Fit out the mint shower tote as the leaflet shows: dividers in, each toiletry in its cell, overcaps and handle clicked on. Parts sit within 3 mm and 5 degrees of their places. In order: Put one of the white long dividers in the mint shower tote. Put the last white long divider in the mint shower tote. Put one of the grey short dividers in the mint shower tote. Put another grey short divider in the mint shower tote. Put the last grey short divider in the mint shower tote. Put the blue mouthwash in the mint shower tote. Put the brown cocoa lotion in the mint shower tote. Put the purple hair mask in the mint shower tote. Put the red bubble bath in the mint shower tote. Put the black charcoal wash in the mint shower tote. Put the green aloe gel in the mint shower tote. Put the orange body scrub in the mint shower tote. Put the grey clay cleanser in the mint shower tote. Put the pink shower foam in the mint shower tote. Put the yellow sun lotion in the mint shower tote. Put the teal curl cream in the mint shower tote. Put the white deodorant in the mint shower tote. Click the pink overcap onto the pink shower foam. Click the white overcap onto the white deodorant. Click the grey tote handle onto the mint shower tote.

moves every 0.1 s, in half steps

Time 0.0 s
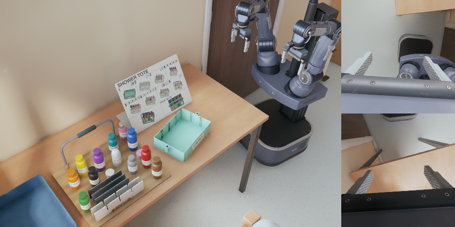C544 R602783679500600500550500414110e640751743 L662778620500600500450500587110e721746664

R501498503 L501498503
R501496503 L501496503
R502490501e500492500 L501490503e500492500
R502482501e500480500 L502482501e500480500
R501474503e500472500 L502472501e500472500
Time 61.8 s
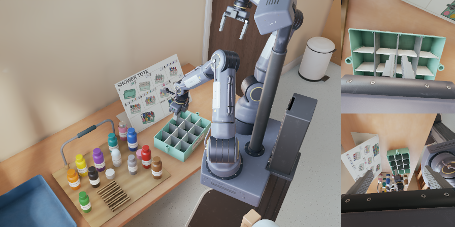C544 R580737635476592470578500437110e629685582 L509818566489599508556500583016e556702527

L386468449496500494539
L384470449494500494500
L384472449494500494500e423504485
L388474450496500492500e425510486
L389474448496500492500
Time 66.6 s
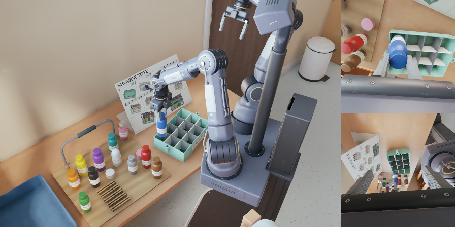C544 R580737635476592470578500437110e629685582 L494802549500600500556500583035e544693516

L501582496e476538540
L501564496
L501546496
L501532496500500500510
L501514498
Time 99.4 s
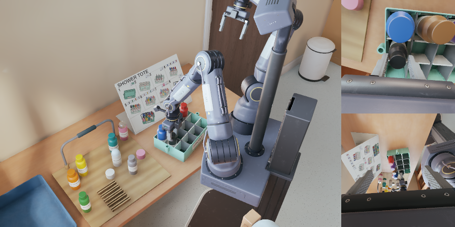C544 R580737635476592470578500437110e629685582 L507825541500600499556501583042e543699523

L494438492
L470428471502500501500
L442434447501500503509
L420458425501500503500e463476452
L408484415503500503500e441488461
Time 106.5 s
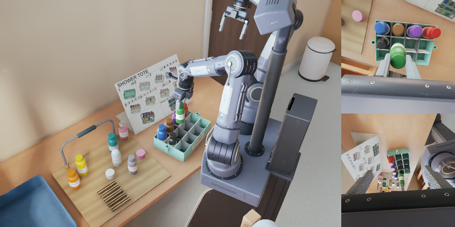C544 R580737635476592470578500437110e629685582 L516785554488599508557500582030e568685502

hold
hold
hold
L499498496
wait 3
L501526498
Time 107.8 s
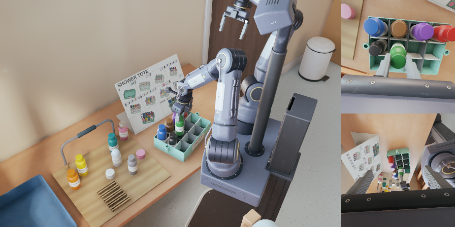C544 R580737635476592470578500437110e629685582 L515810555488599508557500582030e562691514

L501582496
L501566496
L501548496
L501532496500500500511
L501516496
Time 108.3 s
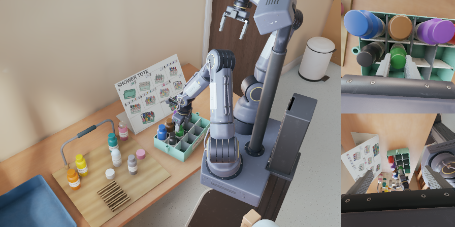C544 R580737635476592470578500437110e629685582 L515825554488599508557500582030e554699524

L501504498
hold
hold
hold
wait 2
L501468498e521486486
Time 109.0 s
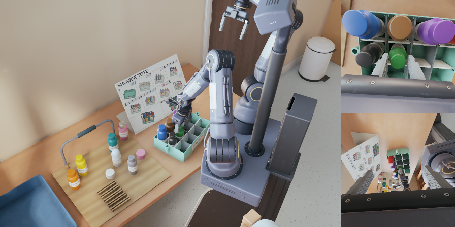C544 R580737635476592470578500437110e629685582 L515825554488599508557500582041e553699525

L494440494e532472466
L467428479501500503500
L435434461503498503514
L406456446504498506500
L391484436504500506500
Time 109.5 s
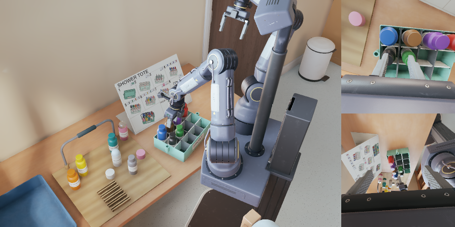C544 R580737635476592470578500437110e629685582 L503810547485598510556500583041e551691513

L383496434504500508500
L385498434504500508500
L387498435504500508500
L385498434504500508500
L387498435506500508500
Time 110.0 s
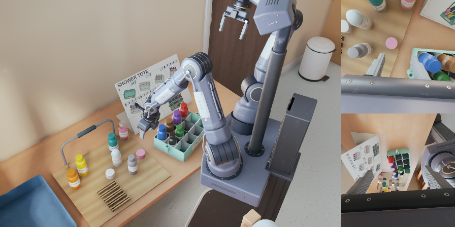C544 R580737635476592470578500437110e629685582 L472809530480597514556500583055e527690502

L387498435506500508500e424514456
L387500433504500508500
L385502432504500508500
L385502432506500506500
L387502435506500506500
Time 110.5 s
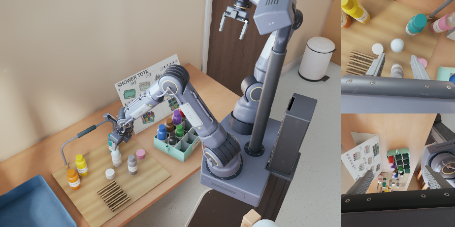C544 R580737635476592470578500437110e629685582 L441810512474595518557500582055e507696489

L385502434506498508500
L385502434506498508500
L389502436504500508500
L389504436504500508500e443558468
L392504439506500508500e447564470
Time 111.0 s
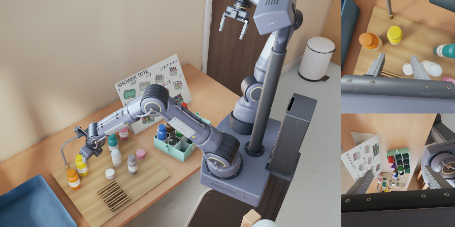C544 R580737635476592470578500437110e629685582 L410811495468592522556500583055e491709477

L401502444506500508500
L422502455
L447500468503500505500
L473500485
hold
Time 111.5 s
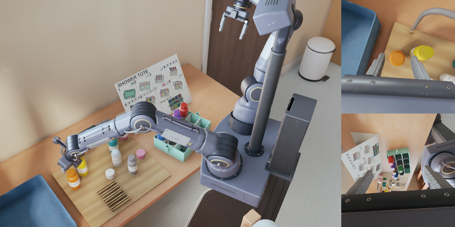C544 R580737634476592470578500437110e629685582 L391812484464590525557500582055e482722471

L500498500
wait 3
L503498499
hold
L504498501
hold
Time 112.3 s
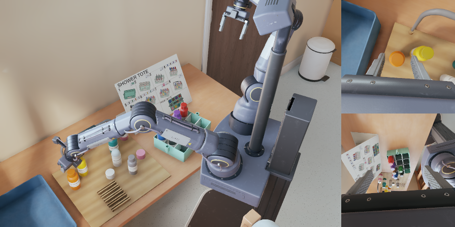C544 R580737634476592470578500437110e629685582 L392812484464590525556500583055e482722471

hold
hold
L503528499
L503556497
L503564497
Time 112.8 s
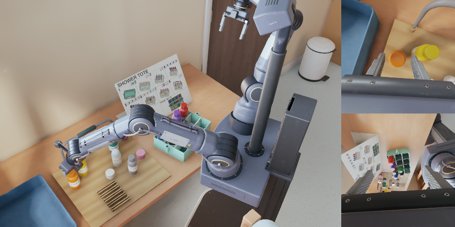C544 R580737635476592470578500437110e629685582 L392820484464590525556500583055e480725471

L501550498500500500468
L503532499
hold
hold
hold
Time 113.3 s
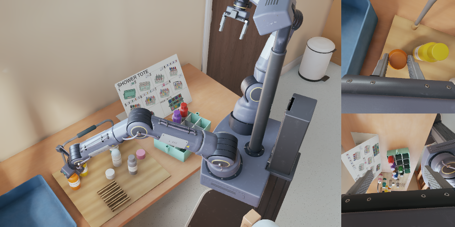C544 R580737634476592470578500437110e629685582 L392825484464590524556500583035e478729471

hold
hold
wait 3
L503470499
L502436501
L505400504
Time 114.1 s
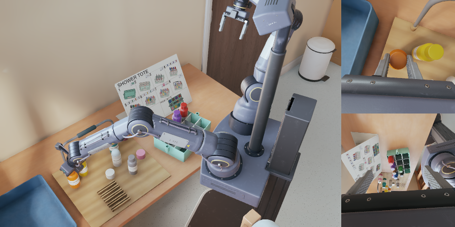C544 R580737634476592470578500437110e629685582 L392819484464590524557500582035e480725471

L513384506
L523376512
L535378520500502500500e551426513
L553388530500504500500e560424516
L568402542500504500500
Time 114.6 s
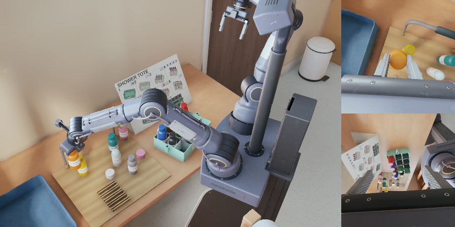C544 R580737634476592470578500437110e629685582 L400788489464590525558500582035e493705473

L584422551500504500500
L598444560500506500500
L607468565500506500500
L609486566501506498500
L612498569501506498500
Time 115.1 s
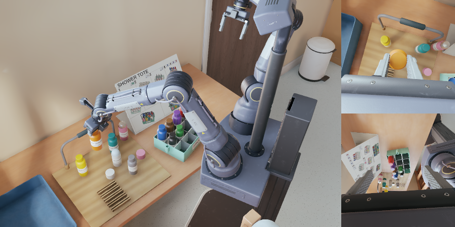C544 R580737635476592470578500437110e629685582 L425776505465590526561500579035e514688474

L611504566500506500500
L613508567500508500500
L613508567501508498500
L609508566501506498500e556482515
L611508566500506500500e556484521
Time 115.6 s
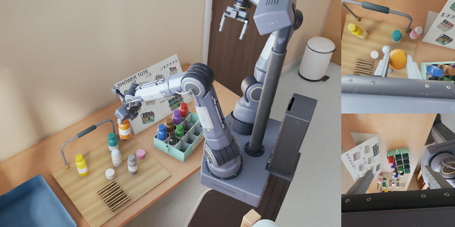C544 R580737635476592470578500437110e629685582 L455778524467590529566500575035e530681475

L611508566500506500500e554486520
L611510566500506500500e553490524
L611512566500508500500e556494529
L611510564500508500500
L611510564501506498500
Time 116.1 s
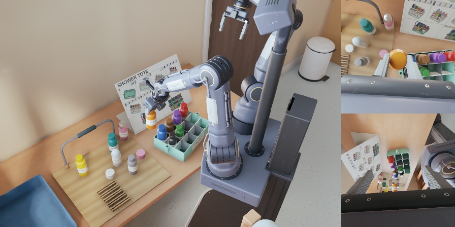C544 R580737635476592470578500437110e629685582 L484781543469590530570501571035e546679483

L609510564501506498500
L609512566500506500500
L608510563500506500500
L602510561503506499500
L595510557503506499500
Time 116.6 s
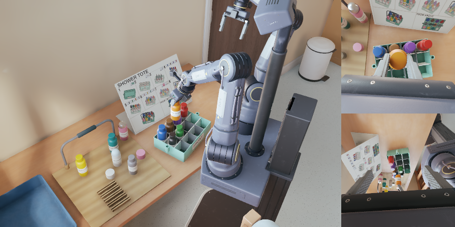C544 R580737635476592470578500437110e629685582 L513784561471590532574500567035e563681493

L575508542500506500500
L554504528
L527502513
hold
L501498498
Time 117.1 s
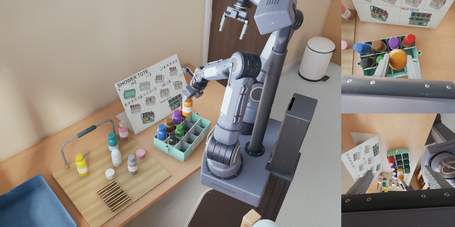C544 R580737635476592470578500437110e629685582 L525786569471590532576500565035e570683497

hold
hold
hold
L499498497
L497498497
hold
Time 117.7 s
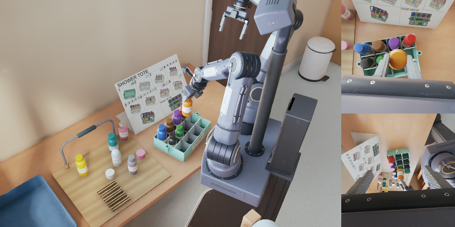C544 R580737635476592470578500437110e629685582 L524786569472590532576500565035e570683497

hold
hold
L501526496
L503556499
L501580498
L501592496
